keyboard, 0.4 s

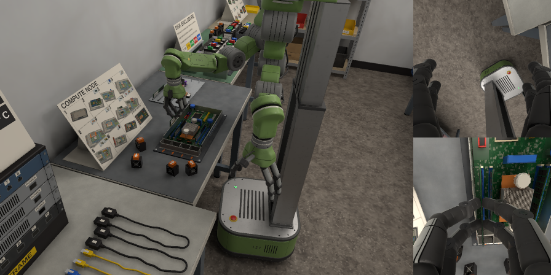R -106 762 1252, 4 100 0, 94 -4 -33, 0, tips 19 -8 146, 18 7 146, -18 7 146, -18 -8 146. L 177 685 738, 0 100 0, -73 0 68, 126, tips 18 74 147, 18 -74 147, -18 -74 147, -18 74 147. Base. Camera 863, 2 58 82, 100 -4 0

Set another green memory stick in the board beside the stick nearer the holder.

R> d2 f32 s7 k1
